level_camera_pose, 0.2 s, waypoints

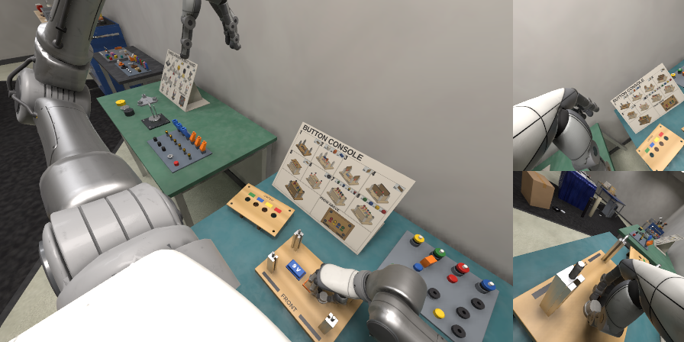R 188 674 191, 0 100 1, -82 0 57, 15, tips 16 32 134, 26 63 135, 7 63 134, -11 47 60. L -98 137 525, 0 100 0, -77 0 -64, 104, tips 9 10 133, 25 -112 135, 7 -113 135, -11 -113 131. Base. Head 50 44. Camera 1517, 0 70 72, 100 0 0
R547668298500600501418500557015t500500500i500500500m500500500r500500500 L476534381500600500423500436104t500500500i500500500m500500500r500500500 B500500500 E500500

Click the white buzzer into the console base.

R547672298500600500418500557001t503528490i497486495m498488494r500499500 L476534382500600500423500436104
